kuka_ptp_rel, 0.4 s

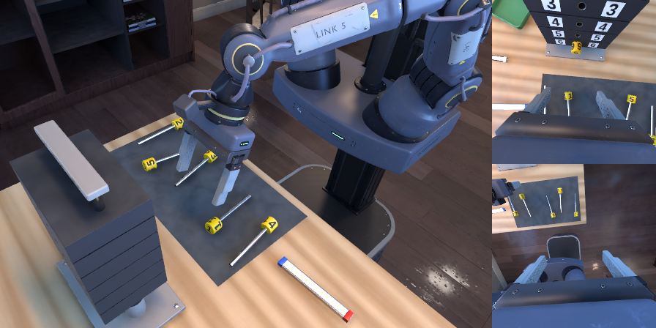R joints -15 15 16 61 -23 114 23, 407 -182 415, 0 0 -100, 0 -100 0, 110. L joints -15 43 8 75 -40 53 39, 626 80 139, 38 1 -92, 2 -100 0, 88. Torso joints 447. Camera 866 430 601, -50 -51 -70, -75 66 6

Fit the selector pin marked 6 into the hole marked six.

END
